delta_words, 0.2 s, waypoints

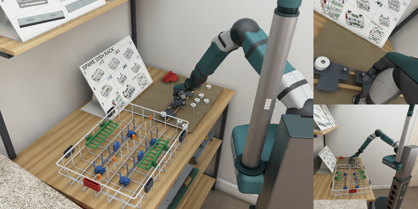R 115 936 1310, 0 100 -1, -53 1 85, 21, tips 15 22 124, 15 72 126, 7 43 74. Base. Camera 998, 0 58 81, 100 0 0

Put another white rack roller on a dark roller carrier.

R right 43 down 3 away 23 cw 4t500499500i500500500m500500499 B500500500
